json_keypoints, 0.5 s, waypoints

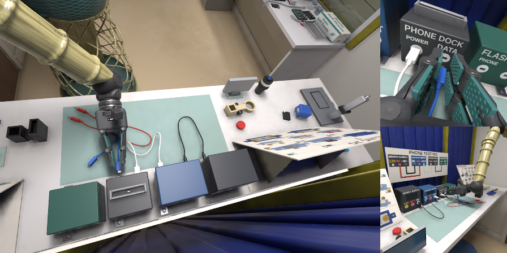R 798 -344 867, 76 -52 -38, -56 -83 1, 15. Base. Camera 980 -389 1426, -17 45 -88, 73 65 20
{"arm": {"points": [706.2, -281.4, 912.2, 807.6, -329.7, 866.6, 788.1, -358.4, 866.9]}, "base": [0.0, 0.0, 0.000]}

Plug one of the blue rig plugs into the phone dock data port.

{"arm": {"points": [715.2, -289.6, 912.1, 814.7, -340.9, 866.6, 799.2, -363.7, 866.8]}, "base": [0.1, 0.0, 0.000]}
